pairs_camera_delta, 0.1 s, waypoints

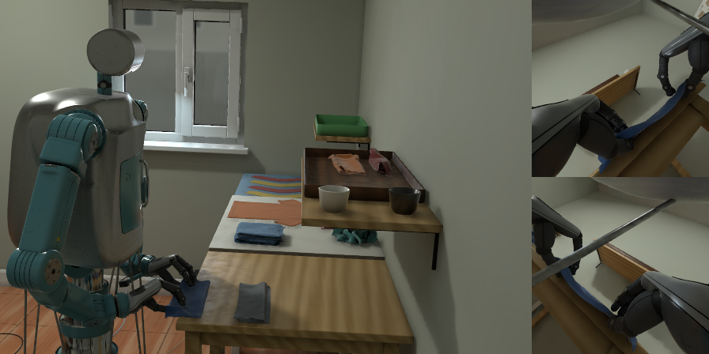R -234 338 1735, 77 48 42, 53 -85 2, 9, tips 15 32 125, 21 56 126, 4 56 125. L -223 308 1879, 74 62 -27, -50 76 41, 6, tips 15 -33 125, 21 -55 126, 4 -51 125. Base. Camera 710, 4 -98 -21

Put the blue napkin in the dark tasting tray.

R: position x=-2 y=+2 z=+0 rotation rx=+0.0 ry=+0.0 rz=+0.1 grip=-9 thumb thumb_x=+0 thumb_y=+6 thumb_z=+0 index index_x=+0 index_y=-6 index_z=+0 middle middle_x=+0 middle_y=-5 middle_z=+0 | L: position x=+0 y=+2 z=+0 rotation rx=+0.1 ry=+0.0 rz=+0.1 grip=-6 thumb thumb_x=+0 thumb_y=-5 thumb_z=+0 index index_x=+0 index_y=+6 index_z=+0 middle middle_x=+0 middle_y=+4 middle_z=+0 | base forward=+0 left=+0 turn_left=+0.0
